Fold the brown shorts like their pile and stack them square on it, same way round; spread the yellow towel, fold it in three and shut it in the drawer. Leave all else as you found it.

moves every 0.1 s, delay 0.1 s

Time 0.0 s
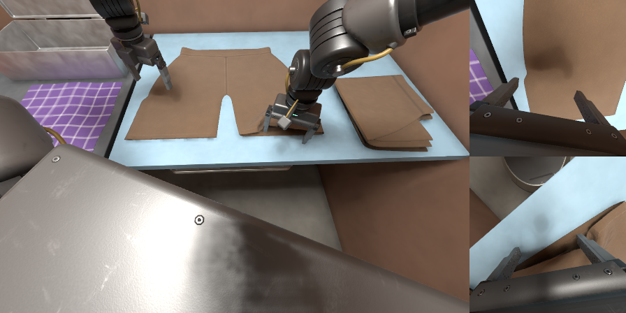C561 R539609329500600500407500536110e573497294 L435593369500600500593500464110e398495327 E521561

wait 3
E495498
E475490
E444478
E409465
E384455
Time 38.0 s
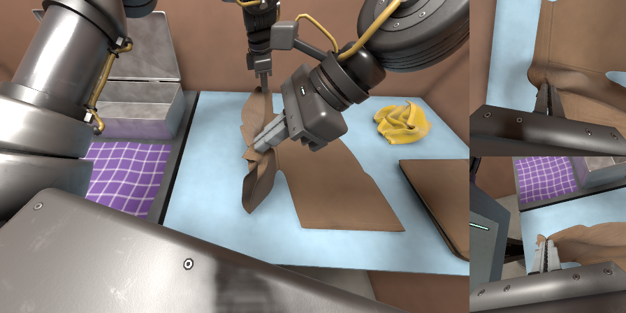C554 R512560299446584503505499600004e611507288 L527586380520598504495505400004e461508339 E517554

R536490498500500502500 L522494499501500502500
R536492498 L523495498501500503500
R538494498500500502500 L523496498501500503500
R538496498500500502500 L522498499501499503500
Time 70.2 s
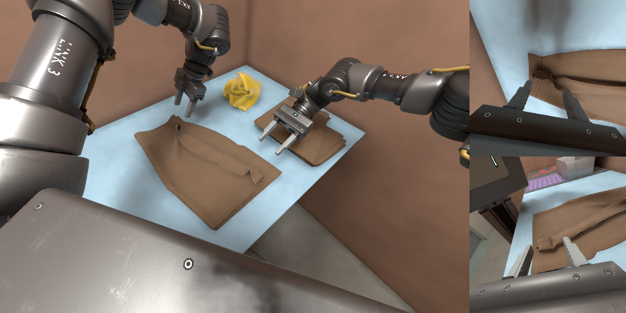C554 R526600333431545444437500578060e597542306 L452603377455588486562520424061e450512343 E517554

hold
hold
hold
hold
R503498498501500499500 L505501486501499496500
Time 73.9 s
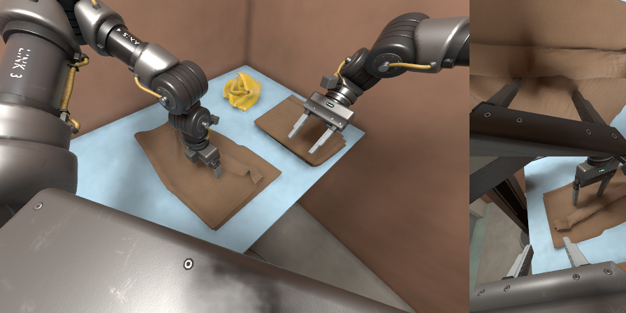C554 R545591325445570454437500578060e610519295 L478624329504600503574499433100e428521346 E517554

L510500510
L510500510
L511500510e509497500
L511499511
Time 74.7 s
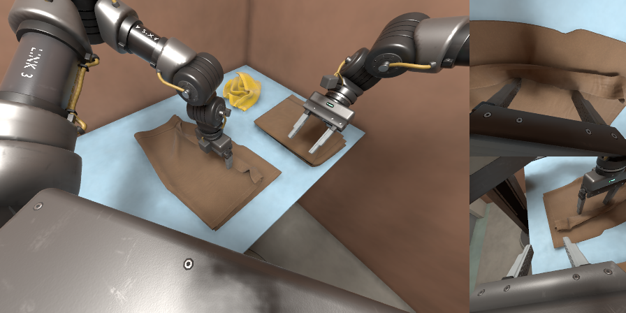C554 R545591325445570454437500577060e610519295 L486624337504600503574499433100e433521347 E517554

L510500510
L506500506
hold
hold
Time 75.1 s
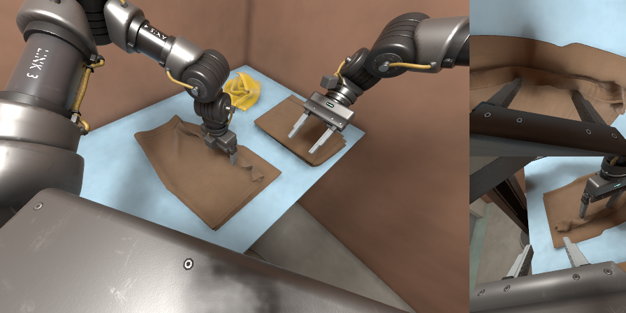C554 R545591325445570454437500578060e609519295 L489623340504600503574499433100e435521347 E517554

hold
L500500500
hold
hold
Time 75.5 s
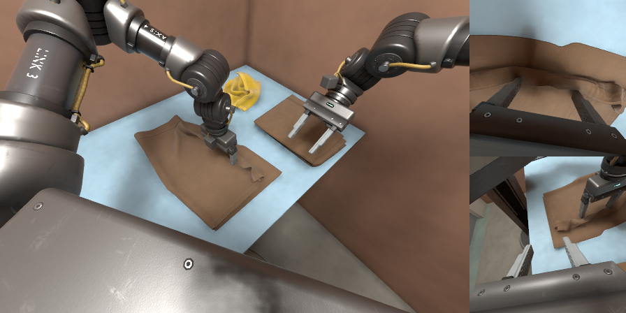C554 R545591325445570454437500578060e610519295 L489623340504600503574499433100e435521347 E517554

R502499499501500500500 L503500501
R505498497501500499500 L507500503
R508497496502500498500 L511499505
R508498495 L512499505
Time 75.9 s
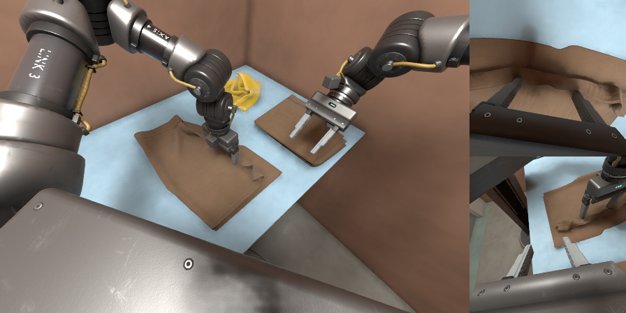C554 R546591324445571455437500578060e611518294 L491624341504600503574499433100e437521347 E517554

R508498495501500498500 L512500505
R507498495501500498500 L512500505
R507498496502500498500 L511500506
R507498496502500498500 L511499505
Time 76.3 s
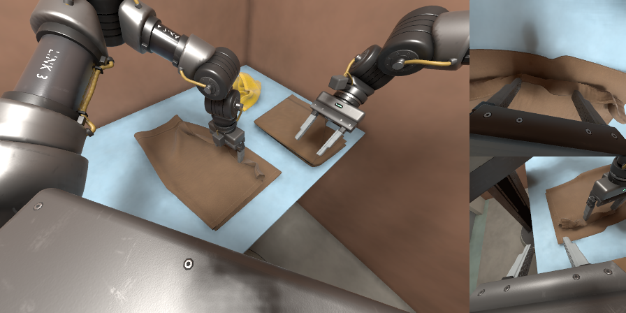C554 R549590323447573457437500578060e612516291 L496623343504600503574499433100e441522347 E517554

R508498495 L511500505
R508498495501500498500 L512500505
R508498496501500498500 L513500505
R507498496502499498500 L514499503
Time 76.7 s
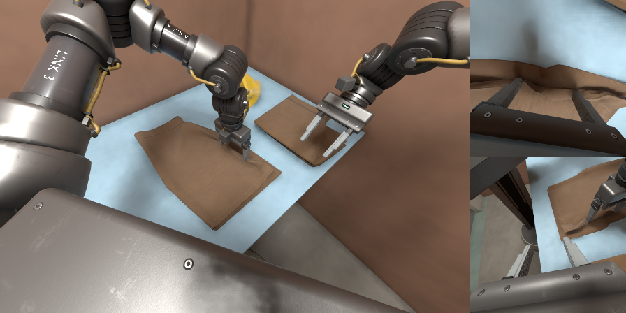C554 R552589321449575458437500578060e614513289 L500623346504600503574499433100e444522347 E517554

R507498496 L515499502
R508497495502500498500e506498494 L516499501e516498498
R508497495 L517499502
R508498495501500498500 L516499502
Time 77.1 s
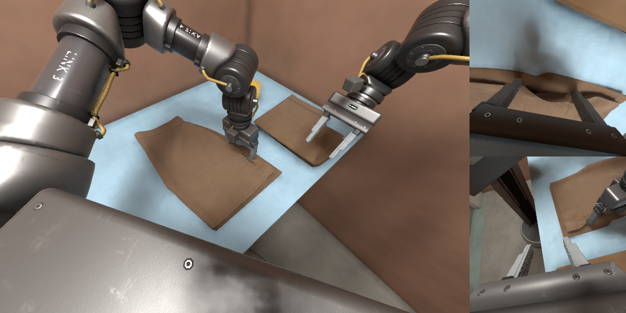C554 R555588319451578460437500577060e616512287 L506623346504600503574499433100e450522347 E517554

R507498496501500498500 L516499502
R507498496502500498500 L515499502
R507498496502500498500 L515499502
R508498495 L516498501
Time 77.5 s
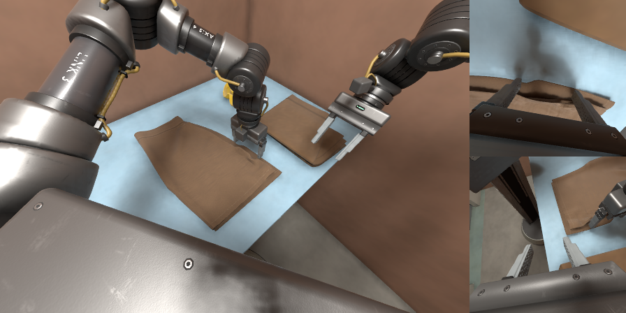C554 R559587317453580462437500577060e619510283 L514622347504600503574499433100e457523346 E517554

R508498495501500498500 L512490501
R508497495501500498500 L507479502
R507497496502500498500 L503471503e498477492
R506497496502500498500 L501469502e498476491
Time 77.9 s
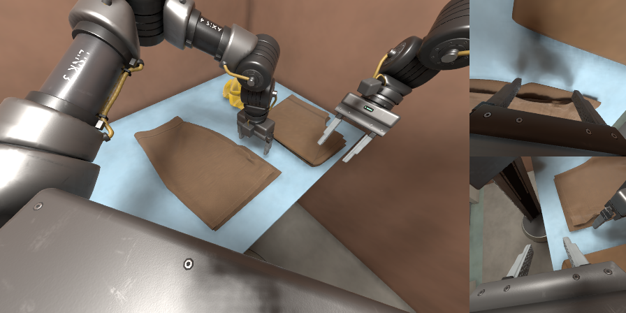C554 R562587315455581463437500578060e619508281 L517617348504600503574499433100e459521344 E517554

R505498496 L501478501e498485494
L501490500
hold
hold
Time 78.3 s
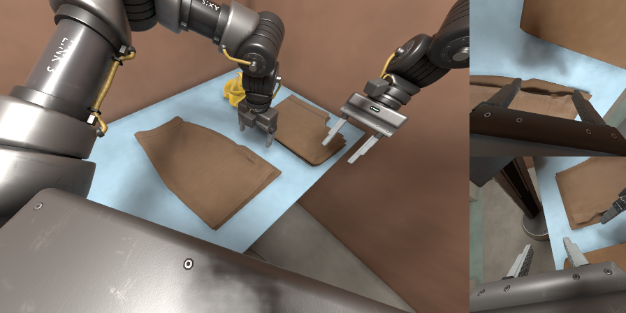C554 R563586314456582464437500578060e621507280 L518609348504600503574499433100e459514342 E517554

hold
B500500502
B500500510
B500500524
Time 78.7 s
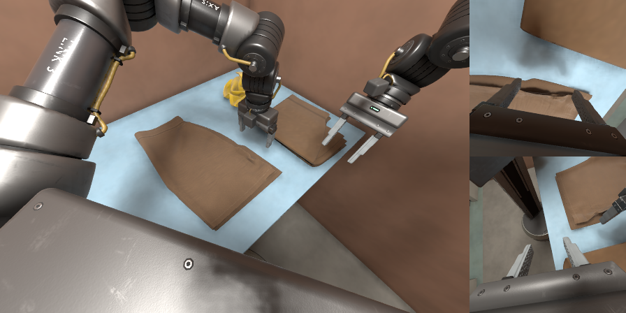C554 R563586314456582464437500578060e621507279 L518609348504600503574499433100e459514342 E517554

R498500501 L498500501 B500500540
B500500554
R497500501 L497500501 B500500564
B500500571
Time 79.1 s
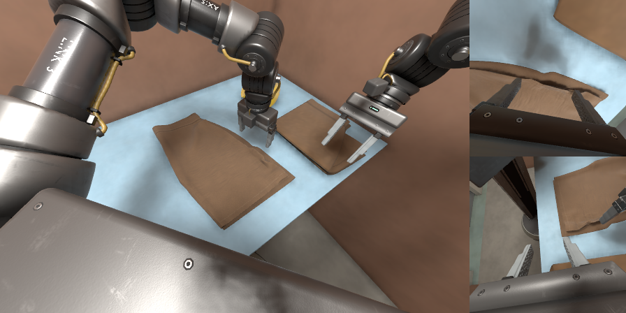C554 R563586314456582464437500578060e622507276 L517610348504600503574499433100e461514343 E517554

R499500500 B500500572
R500500500500499500500 L500500499 B500500573
B500500569
B500500562
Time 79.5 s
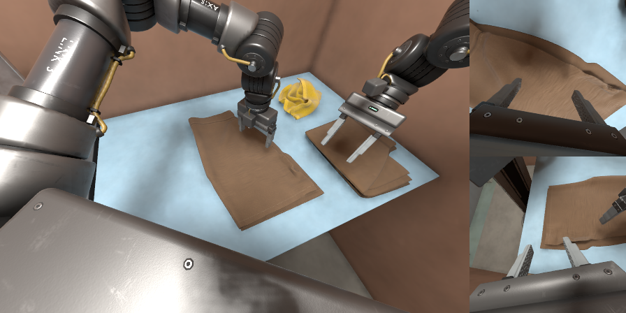C554 R563586315456582464436500577060e622507277 L517610348504600503574499433100e461514343 E517554

B500500552
B500500539
R502499498 L502499499 B500500523
hold
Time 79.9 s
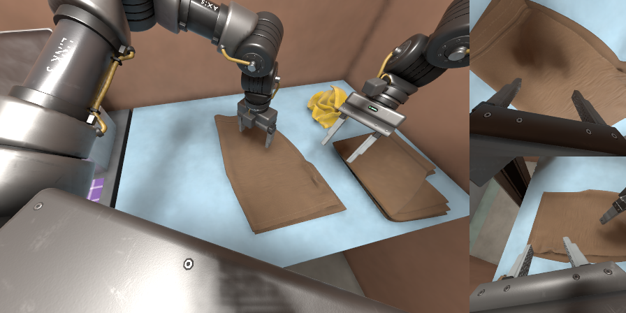C554 R563586315457582464436500577060e621507279 L517610348504600503574499433100e460514342 E517554

R502500499500501500500
L502500499
L501500500
hold
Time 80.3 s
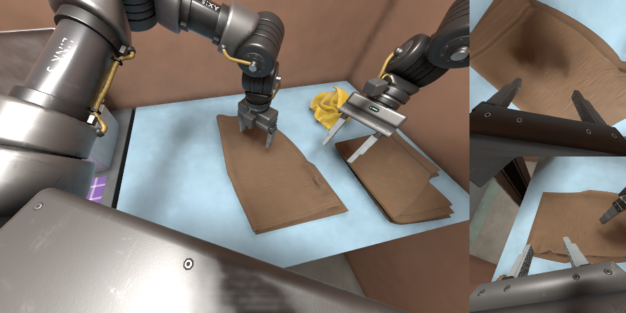C554 R563586315456582464437500577060e620507280 L518610348504600503574499433100e458514342 E517554

hold
hold
hold
R496508507502504497505 L496500493500506500504
R492515515503509493513 L492500486500512501500
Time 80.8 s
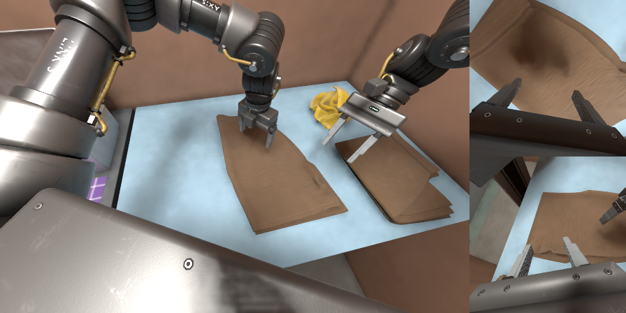C554 R563586315456582464437500577060e620507280 L518610349504600503574499433100e459514342 E517554

R490519518504511491500 L490500483500515501500
R490520519504511491519 L490500483499515501500
R491520519505511492500 L490499483499515501500
R491519519505511492508 L490499483500515501500
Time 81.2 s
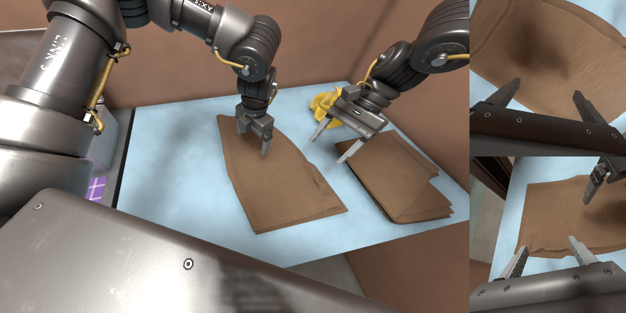C554 R560593321461588474448503585081e618509284 L514610342503600502561500420104e456513342 E517554

R491519518505511491500 L490500483500514501500
R491519518505511491508 L490500482499514502500
R491519518504511492500 L489500483499515502500e499493497
R492518518504511492507 L490500483500515501500
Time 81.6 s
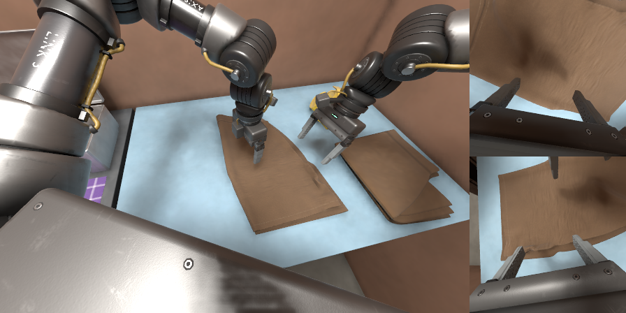C554 R556602330470594486464502593097e611513291 L510610334501600501541500409104e455510341 E517554

R492519518505511491500 L490500483500515501500
R492517517505511492500 L491500484499514501500
R495511511503507495500 L494500490499508501500
hold
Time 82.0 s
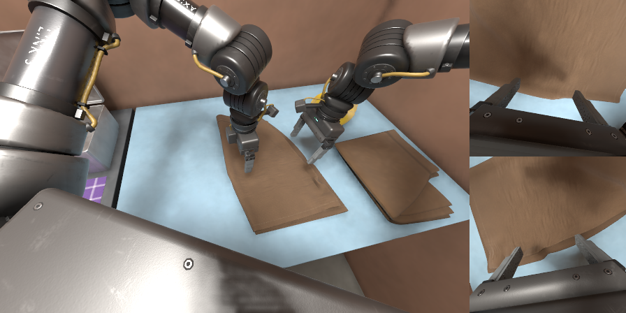C554 R553609336479598495477500597104e606515295 L506610329500600500523500403104e454509341 E517554

L500500499
L500500499500500500500
hold
R499499500
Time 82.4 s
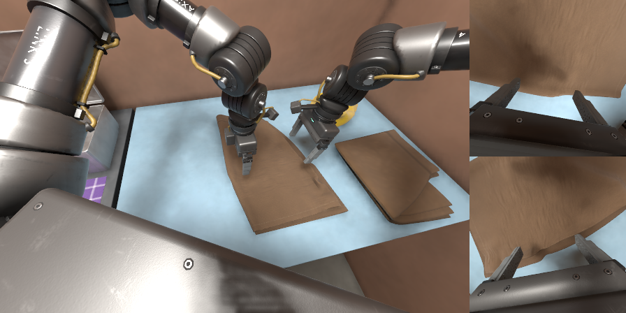C554 R552610337480598496480500598104e604516296 L505610327500600500521500402104e453509341 E517554

hold
R499501500 L500501500
R499507499 L501506500
R498513498 L501513499
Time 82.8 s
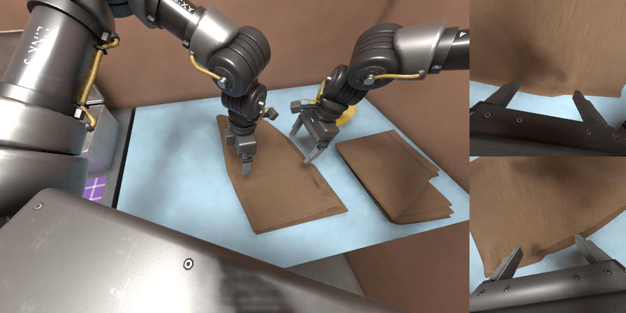C554 R552610337480598496480500598104e604516297 L505610327500600500521500402104e454509341 E517554

R497516497 L501517499
R497516498 L501516499
R497515498 L501514499
R498513498 L501513498
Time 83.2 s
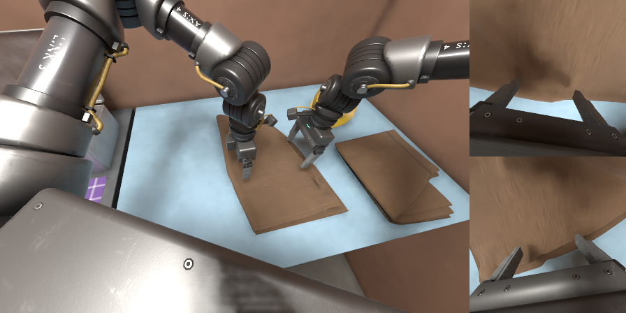C554 R551616337480598496480500598104e604520298 L506616327500600500521500402104e456513342 E517554

R498512497 L500513498
R498511498 L500512499e506506501
R498510498 L500510499
R498509498 L501509499
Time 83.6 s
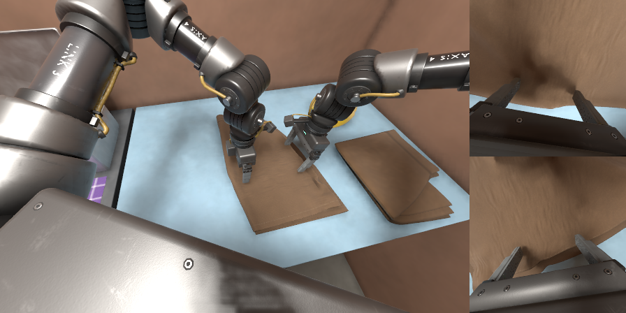C554 R550621336480598496480500598104e604523299 L506621327500600500521500402104e458517344 E517554

R498507499 L501508499
R498506500 L500506499
R499505500 L500504499
R499503499 L500503499
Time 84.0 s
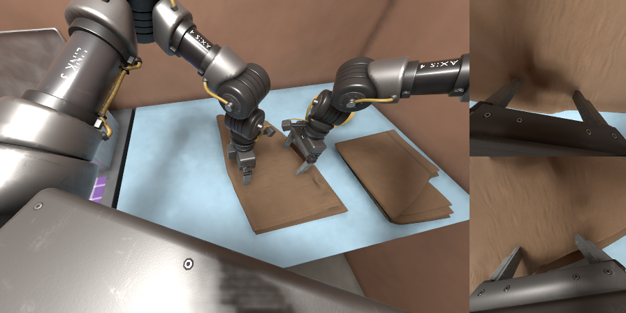C554 R550624335480598496480500598104e604525300 L506624326500600500521500402104e459519344 E517554

R500502499
L500502500
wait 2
R500503500 L500502500
R499503500500500500494 L500503500500500500493
hold
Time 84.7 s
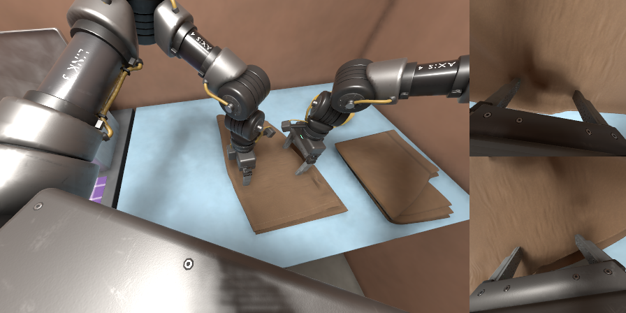C554 R550624336480598496480500598104e604526301 L506625326500600500521500402104e459520345 E517554

hold
R500503500
hold
hold
